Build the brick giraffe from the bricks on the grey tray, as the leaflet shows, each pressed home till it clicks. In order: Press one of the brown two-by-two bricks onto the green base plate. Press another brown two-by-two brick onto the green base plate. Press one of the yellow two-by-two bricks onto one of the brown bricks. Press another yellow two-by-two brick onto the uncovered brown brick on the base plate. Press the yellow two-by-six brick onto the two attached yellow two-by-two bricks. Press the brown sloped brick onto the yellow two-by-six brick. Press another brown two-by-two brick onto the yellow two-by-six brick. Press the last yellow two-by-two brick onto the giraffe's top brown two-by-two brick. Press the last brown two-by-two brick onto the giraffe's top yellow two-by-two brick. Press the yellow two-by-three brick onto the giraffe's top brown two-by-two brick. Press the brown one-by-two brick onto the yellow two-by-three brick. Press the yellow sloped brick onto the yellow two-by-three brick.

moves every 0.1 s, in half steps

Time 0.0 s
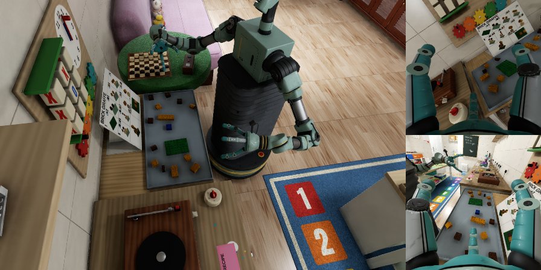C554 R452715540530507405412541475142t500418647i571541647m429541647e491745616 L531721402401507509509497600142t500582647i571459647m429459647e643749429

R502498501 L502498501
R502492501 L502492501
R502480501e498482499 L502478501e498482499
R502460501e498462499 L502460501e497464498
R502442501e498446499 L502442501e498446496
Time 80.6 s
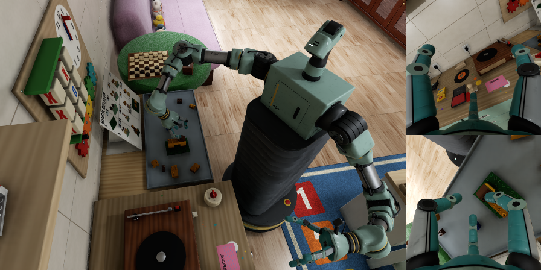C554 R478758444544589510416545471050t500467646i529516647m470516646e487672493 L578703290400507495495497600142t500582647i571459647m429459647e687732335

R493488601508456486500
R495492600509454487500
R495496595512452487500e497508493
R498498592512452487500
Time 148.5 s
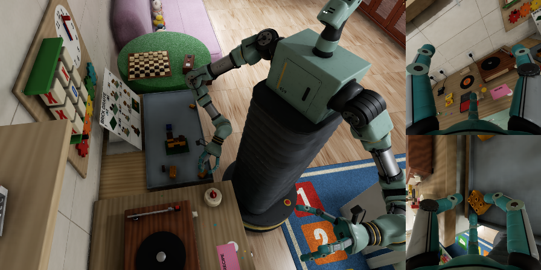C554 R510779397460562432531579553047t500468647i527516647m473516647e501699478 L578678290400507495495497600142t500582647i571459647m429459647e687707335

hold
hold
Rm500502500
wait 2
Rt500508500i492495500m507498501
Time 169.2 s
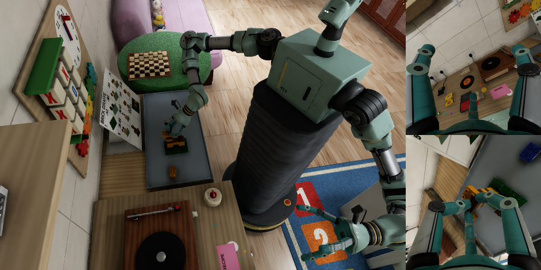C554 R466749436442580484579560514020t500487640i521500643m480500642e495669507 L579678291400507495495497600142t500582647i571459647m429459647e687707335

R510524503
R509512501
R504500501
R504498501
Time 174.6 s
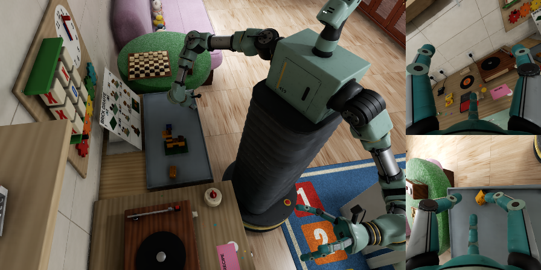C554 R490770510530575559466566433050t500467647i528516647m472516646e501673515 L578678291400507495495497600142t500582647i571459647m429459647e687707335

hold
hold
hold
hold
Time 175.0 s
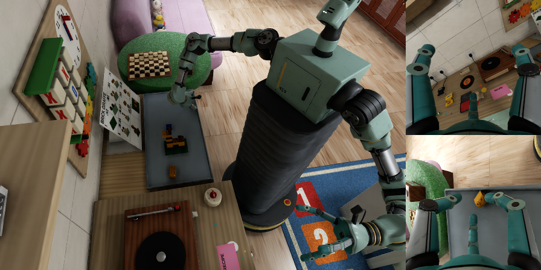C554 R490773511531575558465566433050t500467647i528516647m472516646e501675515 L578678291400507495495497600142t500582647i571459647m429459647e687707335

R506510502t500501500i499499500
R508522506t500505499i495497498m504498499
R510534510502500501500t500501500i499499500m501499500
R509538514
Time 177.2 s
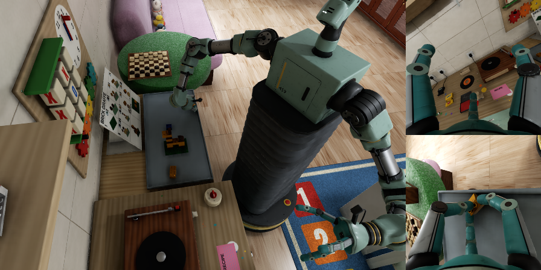C554 R491782514530575558465566434017t500492639i519505644m478503643e502680513 L578678291400507495495497600142t500582647i571459647m429459647e687707335

R506490499
R506480499
R506470499m535492479
R504450495500498500500
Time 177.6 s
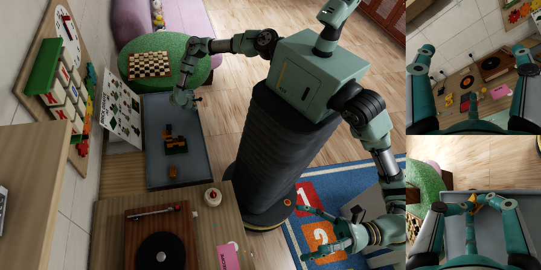C554 R492779514531575558465566434017t500492639i520505644m479503643e502678514 L578678291400507495495497600142t500582647i571459647m429459647e687707335

R499430487500492500500
R493414473499480502500
R488406459499466502500
R484412447497456500500i466488477m535493479
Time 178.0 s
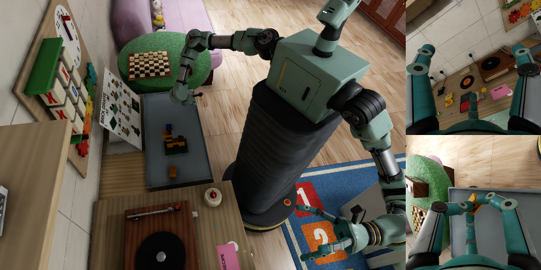C554 R491770511527576559468565431017t500492639i520504644m479504643e501671518 L578678291400507495495497600142t500582647i571459647m429459647e687707335

R482424443497452500500
R483438441498450499500
R483448441500448500500
R483454438500448500500
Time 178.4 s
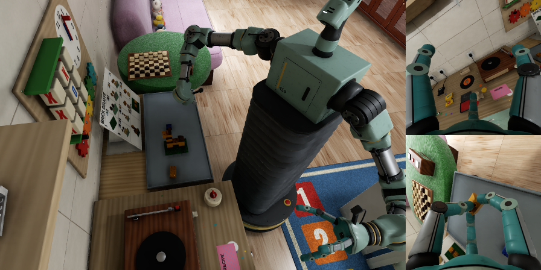C554 R487758503511577563487564424017t500492639i520504644m479505644e500667517 L578678290400507495494497600142t500582647i571459647m429459647e687707335

R482460440497448500500i464490476
R483462438497448500500
R483466438497448500500
R484468439497448500500
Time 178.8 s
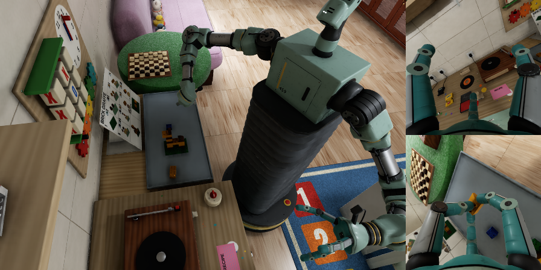C554 R482751492491578562512563423017t500492639i520503644m480505644e498666514 L578678291400507495495497600142t500582647i571459647m429459647e687707335

R483472441497448500500
R483474441498448499500t500508496i463491476
R483476438498448499500
R483478438498448499500
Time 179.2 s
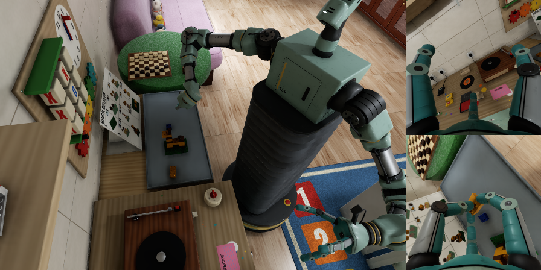C554 R479748484476579557531562428017t500492639i520503644m480505644e496666511 L578678291400507495495497600142t500582647i571459647m429459647e687707335

R483478441498448499500i463491475m535491478
R483480441498448499500e493500485
R483482441498448499500
R484484439497448498500
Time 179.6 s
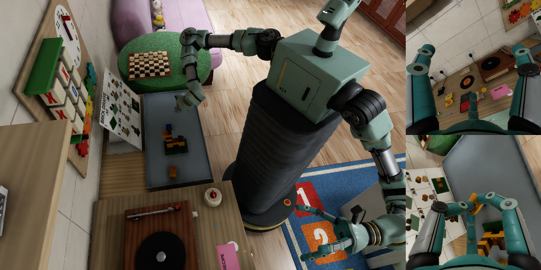C554 R474745474460580546553561440017t500492639i520504644m480505644e495666509 L578678291400507495495497600142t500582647i571459647m429459647e687707335

R482484440497448498500t501507496i462492475
R482486440497448498500t501507496
R482486440498448499500t501507496m535490478
R482488440498448499500t501507496
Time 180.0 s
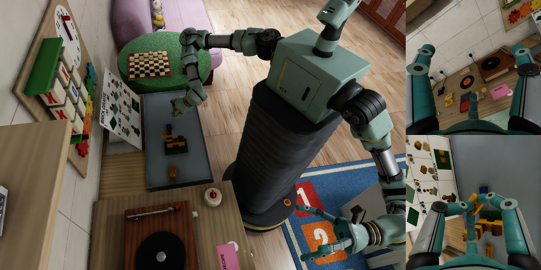C554 R470743464450581532568559457017t500492639i520504644m479505644e495666509 L578678291400507495495497600142t500582647i571459647m429459647e687707335

R482490440498448499500t501507496i462492474
R480492439498448499500t501507496
R480494439498448499500t501506496
R478496438500446497500t501506496
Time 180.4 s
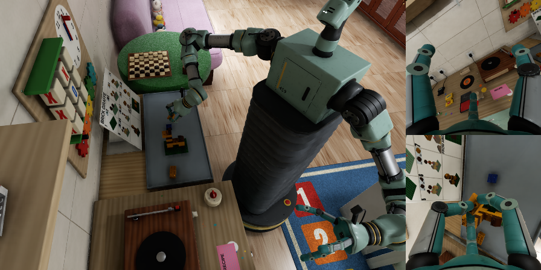C554 R467742455445581518577558474017t500492639i520504644m479505644e495666509 L578678291400507495495497600142t500582647i571459647m429459647e687707335

R478498438500446497500t501506496
R478500438500448497500t501506497i462492474
R478504438498450499500t501506497
R481508442498454499500t501506497i461492474
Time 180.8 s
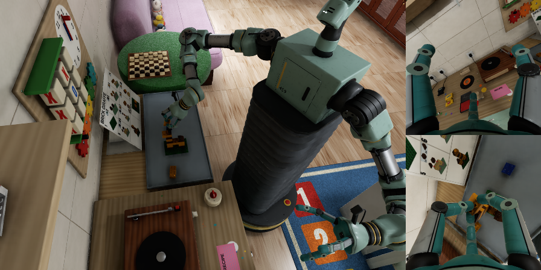C554 R463742445444582502582557497017t500492639i520504644m479505644e495666508 L578678291400507495495497600142t500582647i571459647m429459647e687707335

R483510448500460500500t501506497
R487514456500472500500t501506497
R491514464500482500500t501506497i462492474
R496512478t501505497i463492475m536492478
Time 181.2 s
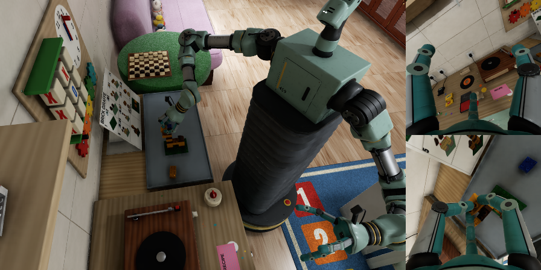C554 R459744437445583491582556514017t500493639i519505644m479504644e494666506 L578678291400507495495497600142t500582647i571459647m429459647e687707335

R501506488t501505497i464492476m536493478
Ri465491477
Rt501504498m536494479
Rt501504498i464491476
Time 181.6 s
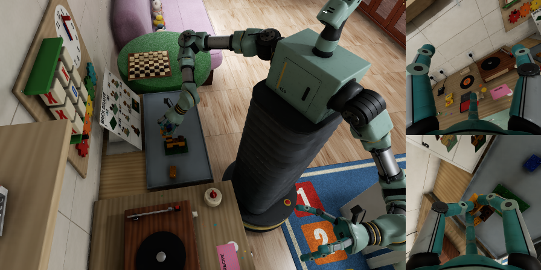C554 R458745435445583489581556516017t500493639i519506644m478503644e494667505 L578678291400507495495497600142t500582647i571459647m429459647e687707335

Rt501504498m536495479
R506500499502500501500t501504498i465491477
R512504501505494506500t501503498
R517508500509488514500t501503498i466491478
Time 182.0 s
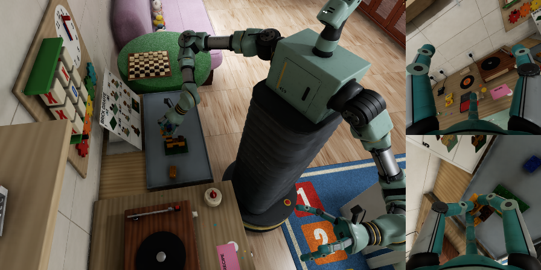C554 R459745435444582489581557517017t500492639i519506644m478503644e494667505 L578678291400507495495497600142t500582647i571459647m429459647e687707335

R520508500510486517500t501503498m536496480
R518508498508490516500t501503498i464490475m537496479
R513506499505494511500t501504497i462489472m537495478
R508506499t501504497m538495477
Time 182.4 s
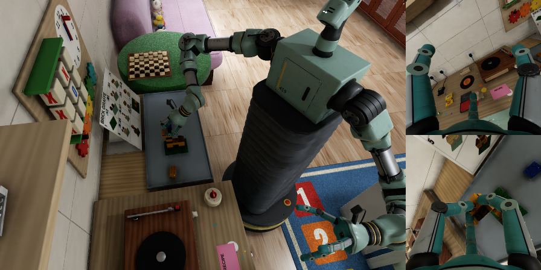C554 R460747435438578489574562525017t500492639i519506644m478503644e494670504 L578678291400507495495497600142t500582647i571459647m429459647e687707335

R506506499t501504498i463489474
R506506499t501504498
R506508499t501504498
R506510499t501504498i463489473
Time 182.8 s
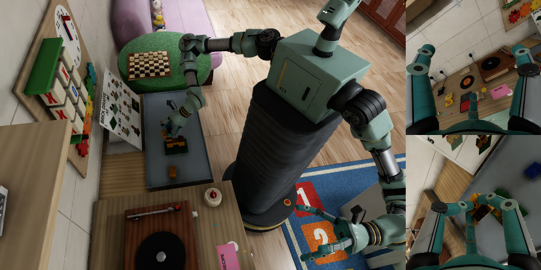C554 R460747435438577489574563525017t500492639i519505644m479503644e494670504 L578678291400507495495497600142t500582647i571459647m429459647e687707335

R507516500t501504498m538496477e497504490
R507524500t501504498m538496478e497506488
R509532501t501505498i463491475
R509538501t501505498
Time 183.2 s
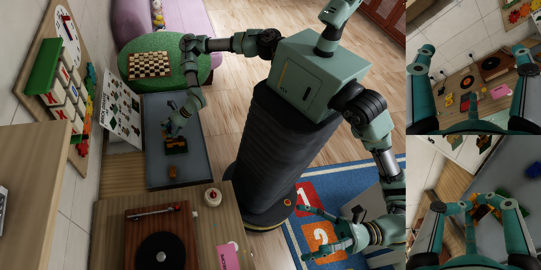C554 R461748435437577489573564524017t500491639i520503643m479502643e494670503 L579678291400507495495497600142t500582647i571459647m429459647e687707335

R508542503t500511493i467489479m533491480
R508544503
R508544503
R508538503
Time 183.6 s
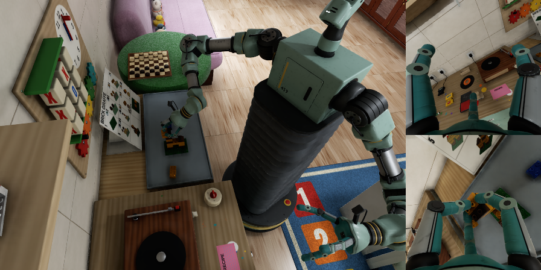C554 R461749435435575488572565524019t500487639i520500642m479498642e494671503 L579678291400507495495497600142t500582647i571459647m429459647e687707334

R508522503
R506506502
R504504501
R504504501
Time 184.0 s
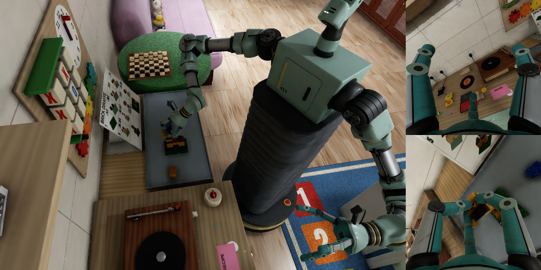C554 R461748435437577489573564524019t500488639i520500643m479498642e494671503 L578678290400507495494497600142t500582647i571459647m429459647e687707334

hold
hold
hold
hold
R504498501
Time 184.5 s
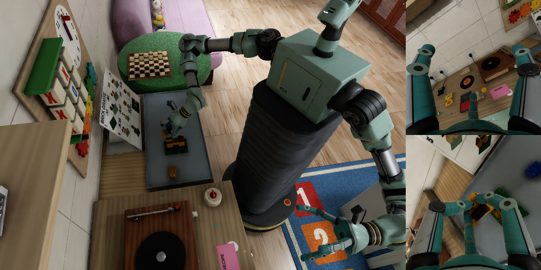C554 R461748435437577489573563525018t500489639i520501643m479499643e494670503 L579678291400507495495497600142t500582647i571459647m429459647e687707335

R504490501
R503484500
R501480498i467489478m534493479
R501482498t500506497i472492483m529495484
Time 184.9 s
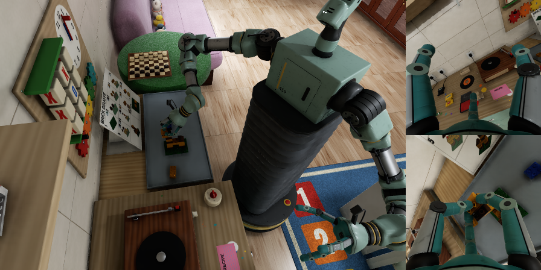C554 R460747435438578489574563525018t500490639i520502643m479500643e494669504 L578678291400507495495497600142t500582647i571459647m429459647e687707335

Rt500503499i476494487m525497488
hold
R506496499
R506498499
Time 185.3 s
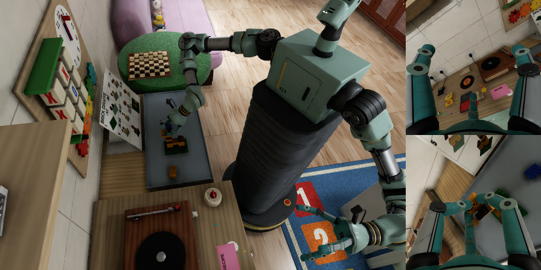C554 R460745435438578489574563525019t500489640i520502644m479501644e494669504 L578678291400507495495497600142t500582647i571459647m429459647e687707335

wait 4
R507500497
hold
hold
hold
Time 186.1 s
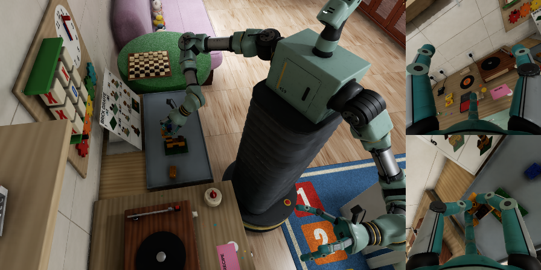C554 R460745435438578489574563525019t500489640i520502644m479501644e494669504 L578678291400507495495497600142t500582647i571459647m429459647e687707335

hold
R507506500498502499500
R510512500496506499500
R508514499m525495487
R507512497
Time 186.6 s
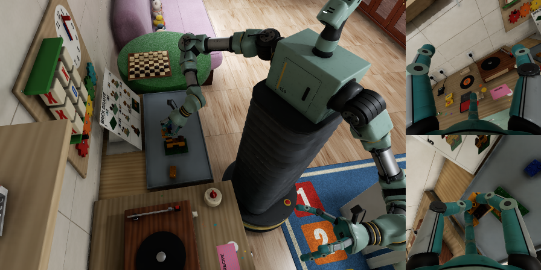C554 R461747435438578489575563522019t500489640i520502644m479501644e494670504 L578678291400507495495497600142t500582647i571459647m429459647e687707335

R506508499
R506508499
R504508501
R506510499
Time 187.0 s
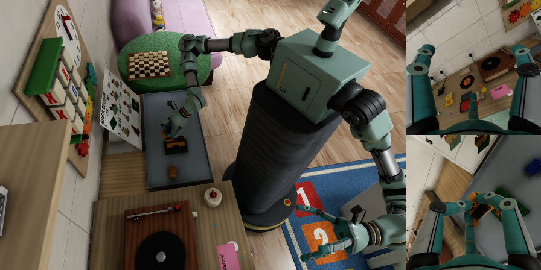C554 R461748435438577489575563522019t500489640i520502644m479500643e494670503 L578678291400507495495497600142t500582647i571459647m429459647e687707335

R507518500t500507496i473493484m528494484
R507526500t500510495i470491481m531492481
R509534501t500513493i467490478m534491478
R509540501t500513492i467491479m533493480
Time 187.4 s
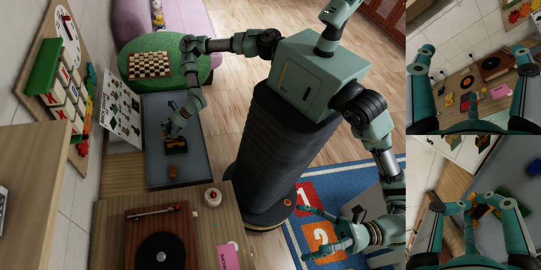C554 R461748434436576489573565521019t500488640i520500643m479499643e494671503 L579678291400507495495497600142t500582647i571459647m429459647e687707335

R510544503m533494480
R510546503
R509546504
R498500499500500500500
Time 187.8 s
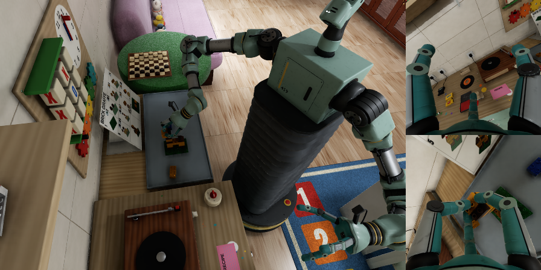C554 R461749434435575489572566521020t500487639i520499642m479498642e494672503 L579678291400507495495497600142t500582647i571459647m429459647e687707334

hold
hold
R501504498
hold
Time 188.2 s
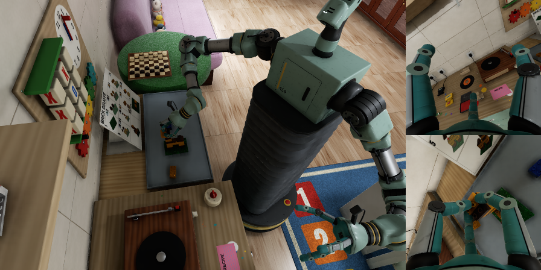C554 R460748434435575488572566521019t500488639i520500643m479499642e494672503 L578678291400507495495497600142t500582647i571459647m429459647e687707334

R510504500
R509502501
R507500500
hold
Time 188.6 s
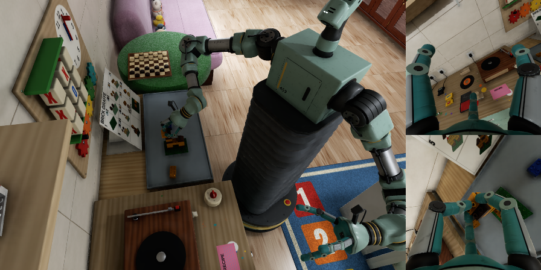C554 R460748434435575488573565521018t500489639i520501643m479500643e494672503 L579678291400507495495497600142t500582647i571459647m429459647e687707335

R503500500
R503498500t500512493i467491478m533492479
R504494501498502499500
R504490501
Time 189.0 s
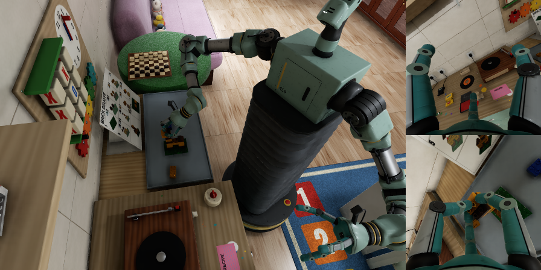C554 R460748434436576488573565521018t500490639i520501643m479500643e494672504 L578678291400507495495497600142t500582647i571459647m429459647e687707335

R506490502t500512494
R508492503497502500500
R508498503i467490478
R508502503
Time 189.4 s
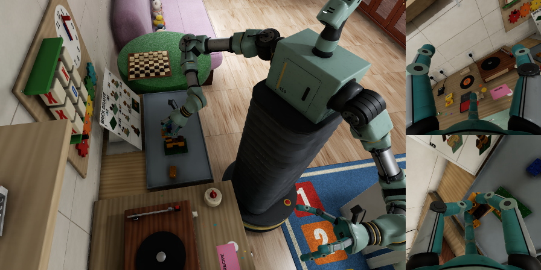C554 R461747435436576488573565519018t500490640i520502643m479500643e495671505 L578678291400507495495497600142t500582647i571459647m429459647e687707335

R507504500
R507504500
hold
hold
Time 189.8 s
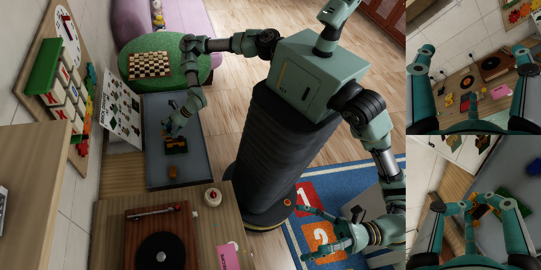C554 R461748435436575488573565519018t500490640i520502643m479500643e495671505 L578678291400507495495497600142t500582647i571459647m429459647e687707335

hold
R506500499502500494500
R504500498503498490500
hold
R503502500
